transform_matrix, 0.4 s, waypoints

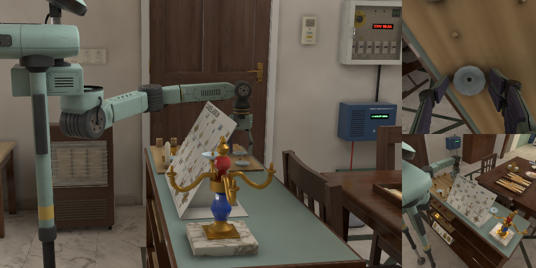R 850 224 31, 0 0 -100, -81 58 0, 70. Base. Camera 139 -1622 515, 28 94 -21, 96 -28 2
matrix: -0.581 -0.814 0.000 0.850 -0.814 0.581 0.001 0.224 0.000 0.001 -1.000 0.031; gripper: 0.070
base: 0.000 0.000 0.000

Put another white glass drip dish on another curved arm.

matrix: -0.581 -0.814 0.000 0.850 -0.814 0.581 0.001 0.224 -0.001 0.000 -1.000 0.031; gripper: 0.046
